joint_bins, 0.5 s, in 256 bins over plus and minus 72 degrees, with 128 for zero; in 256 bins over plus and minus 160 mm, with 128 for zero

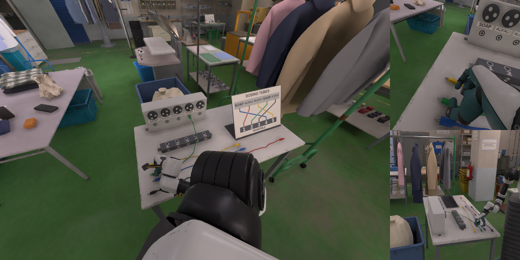R joints -24 16 120 -10 -56 73, 362 -320 852, 34 25 -90, 64 -77 3, 11, tips 18 28 106, 18 64 107, 6 44 74, -10 40 66, -21 39 60. Torso joints 408. Base. Head -67 45. Camera 25 -79 1514, 27 -65 -71, -92 -39 1

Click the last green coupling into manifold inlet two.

124 127 130 131 129 130 26 128 127 129 128 130 128 128 128 129 128 128 129 127 128 128 128 128 128 128 128 128
